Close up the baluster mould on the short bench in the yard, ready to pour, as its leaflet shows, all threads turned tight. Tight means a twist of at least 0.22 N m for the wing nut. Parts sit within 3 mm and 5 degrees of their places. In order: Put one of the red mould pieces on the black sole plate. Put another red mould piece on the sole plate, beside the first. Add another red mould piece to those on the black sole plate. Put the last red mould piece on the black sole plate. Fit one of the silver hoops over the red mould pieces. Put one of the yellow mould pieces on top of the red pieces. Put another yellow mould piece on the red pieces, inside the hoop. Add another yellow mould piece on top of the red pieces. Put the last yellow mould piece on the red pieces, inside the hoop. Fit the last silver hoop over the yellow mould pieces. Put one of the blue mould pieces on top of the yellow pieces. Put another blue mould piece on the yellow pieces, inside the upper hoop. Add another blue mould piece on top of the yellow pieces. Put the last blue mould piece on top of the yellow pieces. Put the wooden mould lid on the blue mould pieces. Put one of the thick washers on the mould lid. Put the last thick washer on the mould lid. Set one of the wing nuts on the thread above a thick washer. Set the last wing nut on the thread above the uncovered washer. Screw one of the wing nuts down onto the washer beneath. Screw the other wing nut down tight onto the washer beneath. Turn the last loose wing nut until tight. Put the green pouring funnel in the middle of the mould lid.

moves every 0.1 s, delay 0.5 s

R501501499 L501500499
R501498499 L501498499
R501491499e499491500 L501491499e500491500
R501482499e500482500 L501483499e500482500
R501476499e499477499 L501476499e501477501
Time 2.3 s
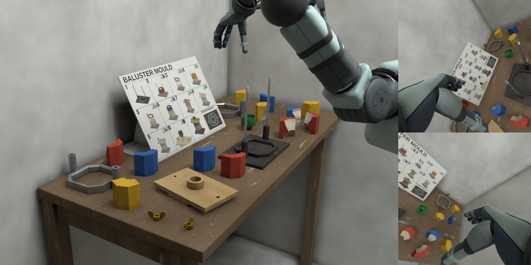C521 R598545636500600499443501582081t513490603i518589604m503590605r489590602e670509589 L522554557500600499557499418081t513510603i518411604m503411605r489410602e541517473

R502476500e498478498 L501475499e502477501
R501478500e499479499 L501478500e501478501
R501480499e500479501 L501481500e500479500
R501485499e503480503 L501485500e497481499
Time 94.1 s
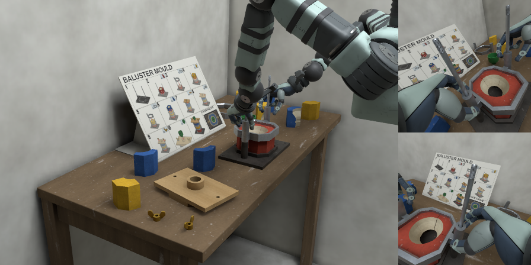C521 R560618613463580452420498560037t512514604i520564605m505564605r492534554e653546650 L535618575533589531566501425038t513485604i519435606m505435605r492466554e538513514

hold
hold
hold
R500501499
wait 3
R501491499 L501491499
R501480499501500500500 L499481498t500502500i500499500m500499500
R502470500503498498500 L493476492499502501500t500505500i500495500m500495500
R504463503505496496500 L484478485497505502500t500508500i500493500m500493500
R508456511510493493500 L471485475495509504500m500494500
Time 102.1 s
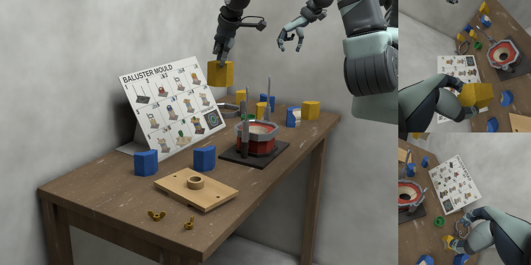C521 R581569643500600500402500520038t513514604i520564605m505565605r492534555e670527642 L517565566476595478507479402032t513483604i520439605m506438605r492463546e577486514

L531547514500495500500e475511520
L517557507501496500500e475515527
L507560502501497500500e482518532
L503558499500497500500e487519533
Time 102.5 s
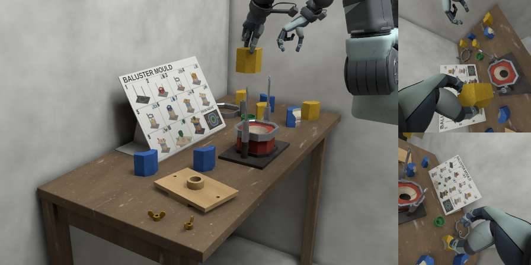C521 R581569643500600500402500520038t513514604i520564605m505565605r492534555e670528642 L539558576477595477513480403032t513483604i520439605m506438605r492463546e581482503

L501550498
L501542499500499500500
L500530499501499500500
L500519499
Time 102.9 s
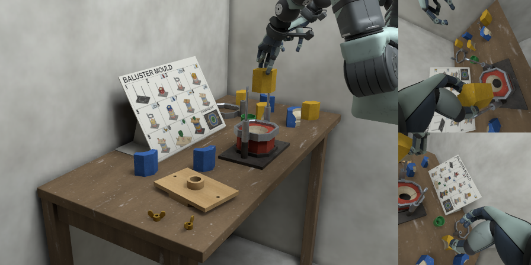C521 R581569643500600500402500520038t513514604i520564605m505565605r492534555e670527642 L550579582479595476519480404032t513483604i520439605m506438605r492463546e573486510

L501511498
L500505498
L500503498
hold
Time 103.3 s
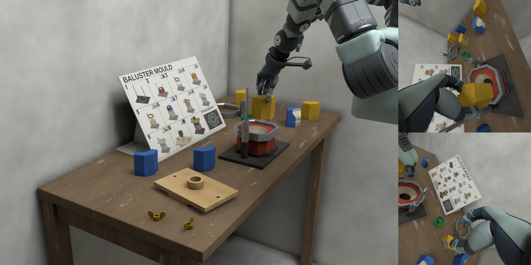C521 R581569643500600500402500520038t513514604i520564605m505565605r492534555e670527642 L550599582480595475522479405032t513483604i520439605m506438605r492463546e568494523

L501501499
hold
Lt502480495
hold
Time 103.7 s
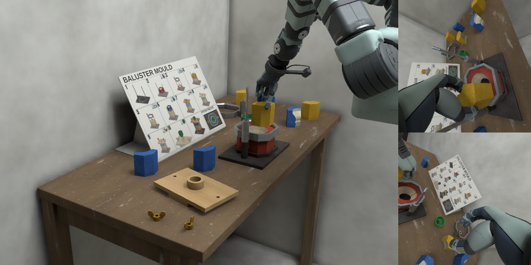C521 R581569643500600500402500520038t513514604i520564605m505565605r492534555e670527642 L550604581480595475523480405032t513483604i520439605m506438605r492463546e566497526

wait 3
L500500499
hold
hold
L500504499501500500500e495504501
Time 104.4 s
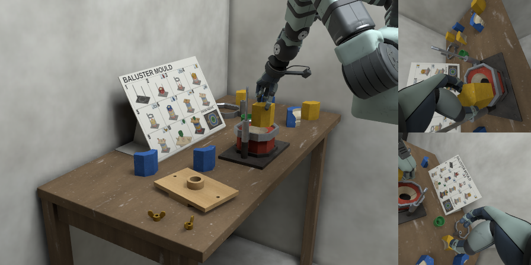C521 R581569643500600500402500520038t513514604i520564605m505565605r492534555e670527642 L550604582480595475522480405032t513484604i520439605m506438605r492463546e566497526

L499508501502500501500e490507503
L499511501502500501500e488509504
L499511502502500500500e489510504
L500510501
L500508500
L500507499
L500506499499500500500
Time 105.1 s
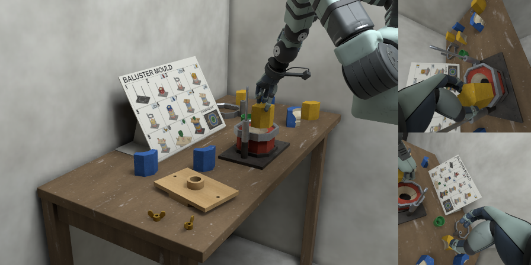C521 R581569643500600500402500520038t513514604i520564605m505565605r492534555e670527642 L550606582479595476523481404032t513484604i520439605m506438605r492463546e564499527

L501505499
L501505499499500500500t501484497i499507499m500507498
L500503499499500500500t500495499i500503499m500503499
Lt500501500i500499500m500499500
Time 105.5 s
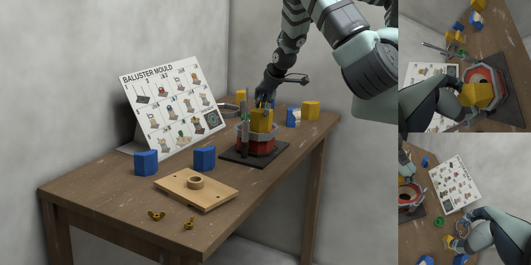C521 R581569643500600500402500520038t513514604i520564605m505565605r492534555e670528642 L549610583479595478523483404032t513484604i520439605m506438605r492463546e561502529

hold
Li500499500m500499500
Lt500501500i500499500
Lt500503500i500497500m500497500
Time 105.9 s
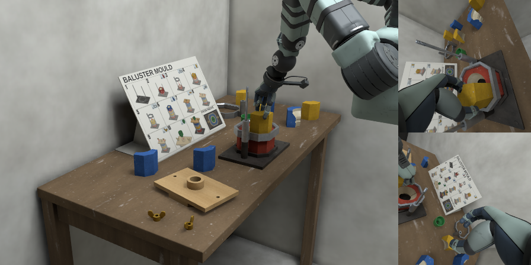C521 R581569643500600500402500520038t513514604i520564605m505565605r492534555e670528642 L549612583479595477522482404032t513484604i520439605m506438605r492463546e561504530

Lt500507500i500493500m499493500r500501502
Lt500508500i500491500m499490500r500502505
Lt500505500m499494500r500502506
Li500497500m500498500r500502505
Lr500501504
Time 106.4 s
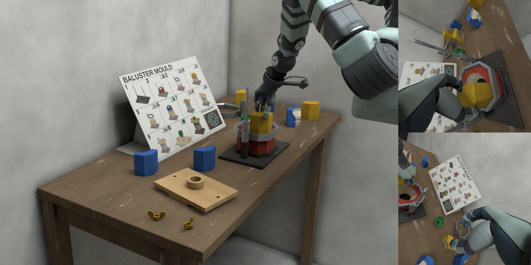C521 R581569643500600500402500520038t513514604i520564605m505565605r492534555e670528642 L549612583479595476522481405037t513486605i520437606m506436605r492463546e561504531

Lr500500503
L501500499
hold
hold
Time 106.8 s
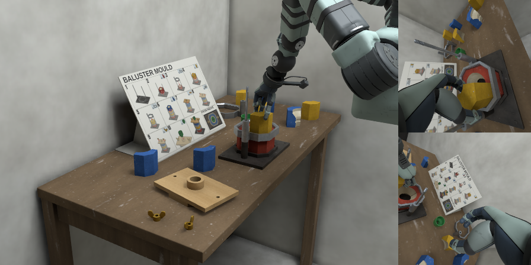C521 R581569643500600500402500520038t513514604i520564605m505565605r492534555e670528642 L549612583479595476523481405052t513493605i520429606m505427605r492465551e561504531

L500500498
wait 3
L501492499
L501482499
L500473498
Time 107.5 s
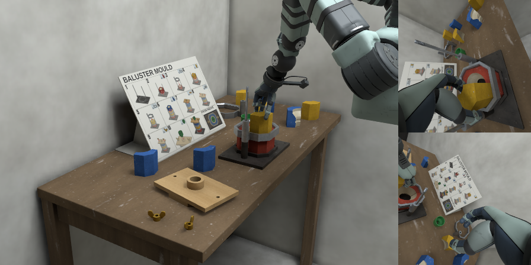C521 R581569643500600500402500520038t513514604i520564605m505565605r492534555e670528642 L549612583479595476522481405053t513493605i520428606m505428605r492466555e561504530

L500468498
L501465499
L501464499
L500469499
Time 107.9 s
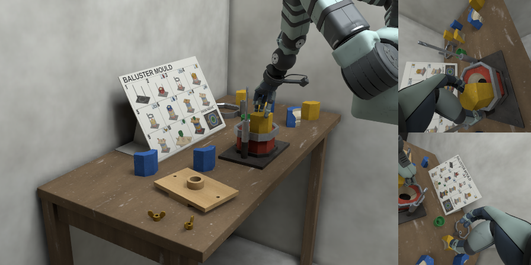C521 R581569643500600500402500520038t513514604i520564605m505565605r492534555e670528642 L549610583479595476523481404053t513493605i520428606m505428605r492466555e561503530

L500476498
L500487498
L500496499
hold
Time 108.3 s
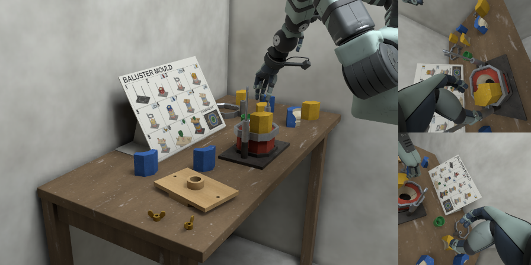C521 R581569643500600500402500520038t513514604i520564605m505565605r492534555e670528642 L549596583479595476522481404053t513493605i520428606m505428605r492466555e564496522

hold
hold
L500499498
L496496497501499500500e495500495
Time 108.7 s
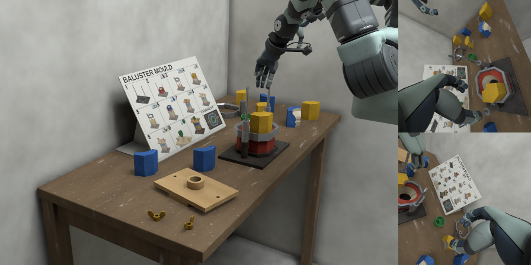C521 R581569643500600500402500520038t513514604i520564605m505565605r492534555e670528642 L549587583479595476522481404053t513493605i520428606m505428605r492466555e567491516

L491491495502498500500e491499489
L486487493503498500500e488498484
L481482489504497501500e486497478
L476479486505495501500e483498472
L473477482505494501500e481500467
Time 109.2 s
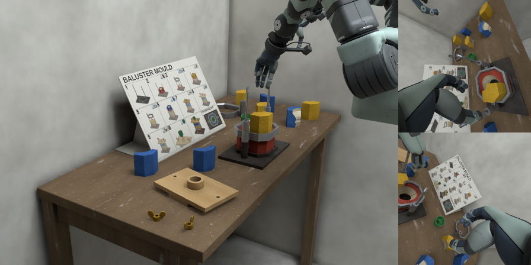C521 R581569643500600500402500520038t513514604i520564605m505565605r492534555e670528642 L549586583479595476523481405053t513493605i520428606m505428605r492466555e567491516

L470476477505494500500e480501462
L468475472505493500500e480504458
L466476468506492500500e480508455
L467479464506492499500e481512452
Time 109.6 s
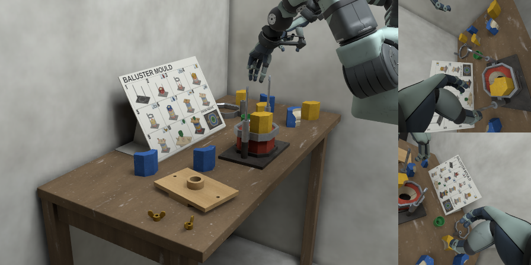C521 R581569643500600500402500520038t513514604i520564605m505565605r492534555e670527642 L542580580480596480527486405053t513493605i520428606m505428605r492466555e562490509

L467483460505492499500e482515451
L469488456504492498500e484520451
L472492454504492497500e486524452
L476496454504492497500e489527453
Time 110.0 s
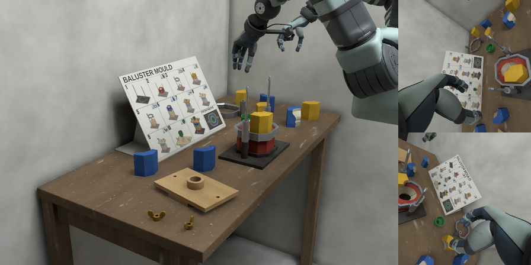C521 R581569643500600500402500520038t513514604i520564605m505565605r492534555e670528642 L529570570482597485536493407053t513493605i520428606m505428605r492466555e554491493

L479500455504493497500e492528457
L483504457503494496500e495530460
L487507459503494496500e497530465
L490508463503494496500e499529469
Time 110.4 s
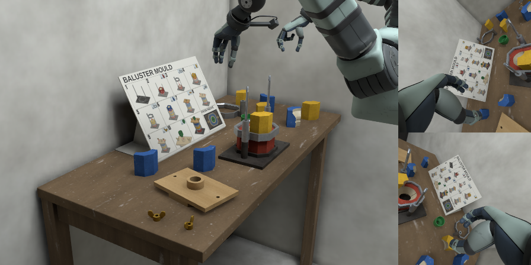C521 R581569643500600500402500520038t513514604i520564605m505565605r492534555e670528642 L517564555485598490546498411053t513493605i520428606m505428605r492466555e546498472

L493509467502495496500e501527474
L496510472502497496500e502524479
L498509478502498497500e502520484
L499508484501498498500e501515489
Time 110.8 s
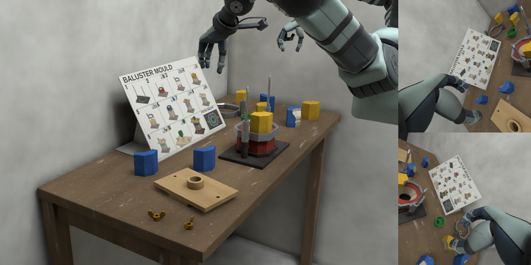C521 R581569643500600500402500520038t513514604i520564605m505565605r492534555e670528642 L507564534492600496555501417053t513493605i520428606m505428605r492466555e543510453

L500506489500498499500
L500503494500499499500
L501501498
hold
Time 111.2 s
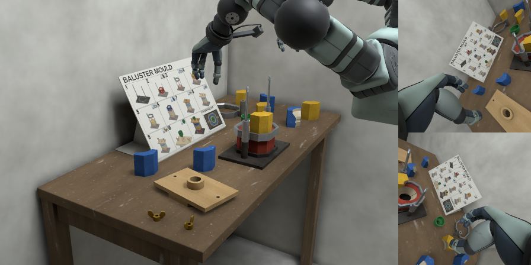C521 R581569643500600500402500520038t513514604i520564605m505565605r492534555e670528642 L504567521498600499561501420053t513493605i520428606m505428605r492466555e543522441

hold
hold
hold
hold
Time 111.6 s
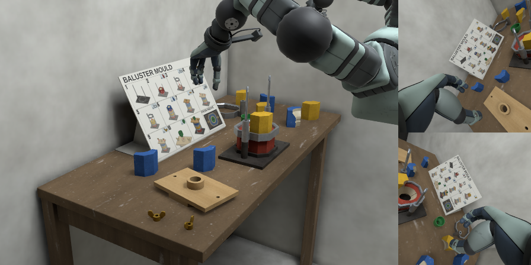C521 R581569643500600500402500520038t513514604i520564605m505565605r492534555e670527642 L504569517500600500562500422053t513493605i520428606m505428605r492466555e543527437

L501501500
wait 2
R506501506501503500500t500499500i500501500m500501500
R512503513501507499500t500495500i500505500m500504500
R518509519502511498500t500492500i500508500m500508500 L502500500
R521516523503516496500
R525523528503521495500m500504500
R527527531503525494500
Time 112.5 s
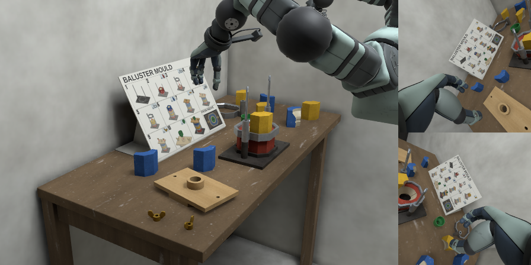C521 R581569643500600500402500521038t513514604i520564605m505565605r492534555e670527642 L504569517500600500562500422053t513493605i520428606m505428605r492466555e543527437

R528528533503527493500
R527529533502528492500
R527530532501529492500
R526532531501530492500e487490501
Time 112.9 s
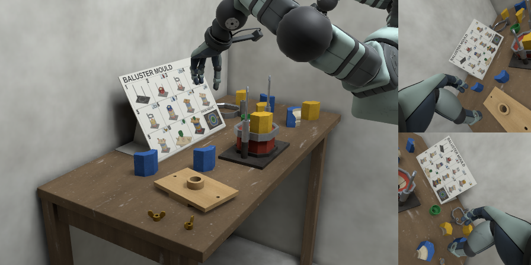C521 R589574652505600503408503539052t513507604i520572605m505572605r492534555e673531643 L504569518500600500562500422053t513493605i520428606m505428605r492466555e543527437

R526535531500529492500e482481499
R525537531499528493500e476479499
R522540527498526494500e469483501
R517542521499521495500e467492503
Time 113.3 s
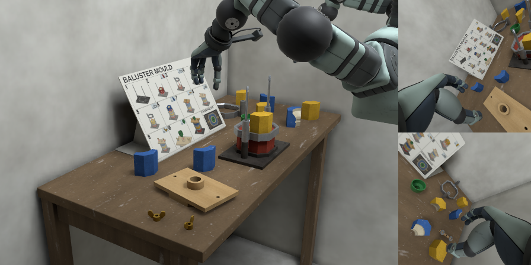C521 R601586666516599501432511572053t513507604i520572605m505572605r492534555e673533643 L504569518500600500562500422053t513493605i520428606m505428605r492466555e543527437

R510539512499514497500
R505533504499507498500
R502523500
R501515499
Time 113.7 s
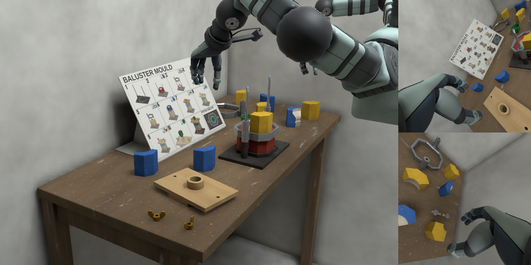C521 R610599678525596492465517592053t513506604i520572605m505572605r492534555e665527643 L504569518500600500562500422053t513493605i520428606m505428605r492466555e543527437

R500508499501500501500
R500505499
hold
R501502500
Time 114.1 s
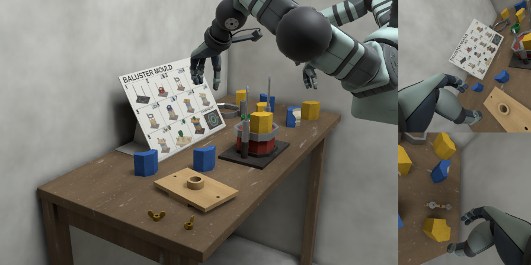C521 R615615684529594484488520597053t513506604i520572605m505572605r492534555e654527645 L504569518500600500562500422053t513493605i520428606m505428605r492466555e543527437

hold
hold
hold
R501509496499499500500
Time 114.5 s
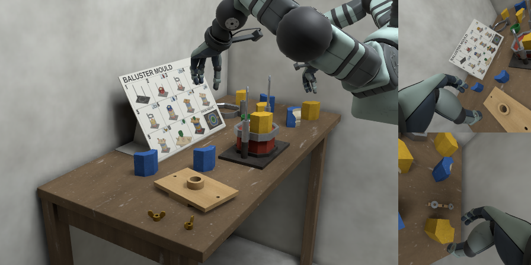C521 R615620684528595484488520597053t513506604i520572605m505572605r492534555e653528646 L504569518500600500562500422053t513493605i520428606m505428605r492466555e543527437

R502518493
R503525493
R502526495499499501500t500503500i500498500m500498500
R502522498t500504500i500499500m500499500
R501517499t500513499i500494500m500494499r500500499
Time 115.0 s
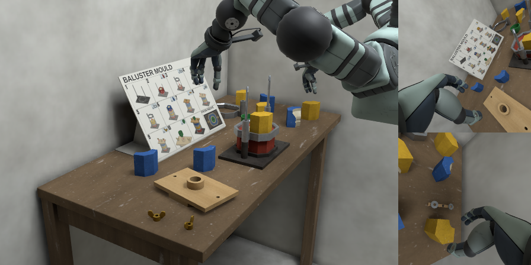C521 R615620684528595484488520597053t513506604i520572605m505572605r492534555e653529646 L504569518500600500562500422053t513493605i520428606m505428605r492466555e543527437

R501510499t500503500i500498500m500498500r500500501
Rt500503500i500495500m500495500
Rt500498501i500495500m500494501r500500501
Rt500499500m500495500
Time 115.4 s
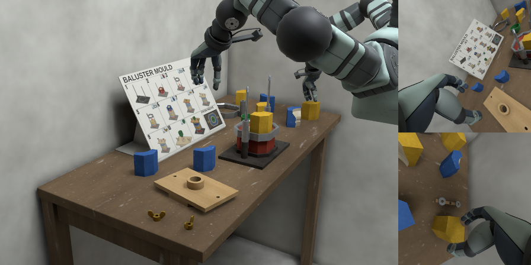C521 R616629682528594483486521597053t513507604i520572605m505572605r492534555e651532647 L504569518500600500562500422053t513493605i520428606m505428605r492466555e543527437

Ri500495500m500495500
Ri500495500m500495500
Rt501509499i500496499m500496499r500500499
Rt502522495i499491498m500491497r500500497
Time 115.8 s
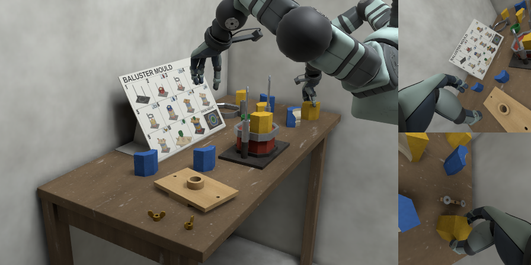C521 R616634681528595483486521597042t513514604i520568605m505568605r492534556e650534648 L504569518500600500562500422053t513493605i520428606m505428605r492466555e543527437

Rt502527493i499490497m499490496
R500499499i499489497m499489496
R500493500t501526492i499486496m499486495r500500498
R500486500r500500498
